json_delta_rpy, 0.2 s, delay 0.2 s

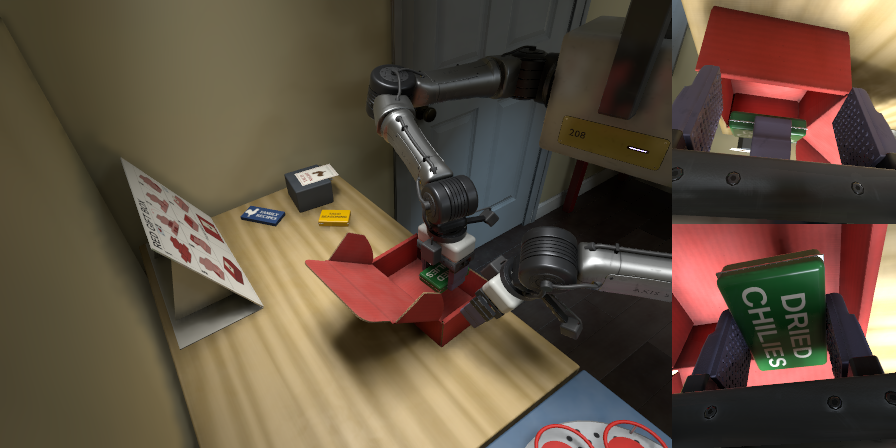R 547 -83 111, 0 1 -100, 9 100 1, 55. L 557 25 116, -4 -43 -90, 100 -9 0, 84. Base. Camera 1030 242 694, -47 -63 -62, -75 65 -10

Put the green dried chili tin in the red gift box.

{"right": {"position": {"x": -0.2, "y": -0.3, "z": -39.2}, "grip": 0.55}}
